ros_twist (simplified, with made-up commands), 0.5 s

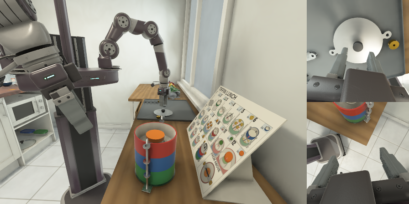R 536 -70 1119, 3 36 -93, 100 -9 0, 94. L 171 523 940, 0 0 -100, 31 -95 0, 45. Base. Camera 872 -117 1250, -75 59 -30, 61 79 1

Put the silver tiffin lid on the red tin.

right_twist: {linear: {x: 0.000, y: 0.001, z: 0.000}, angular: {x: 0.00, y: 0.00, z: 0.00}}
right_gripper: {position: 0.094}
left_twist: {linear: {x: 0.001, y: 0.000, z: -0.072}, angular: {x: 0.00, y: 0.00, z: 0.00}}
left_gripper: {position: 0.045}
cmd_vel: {linear: {x: 0.000, y: 0.000}, angular: {z: 0.000}}
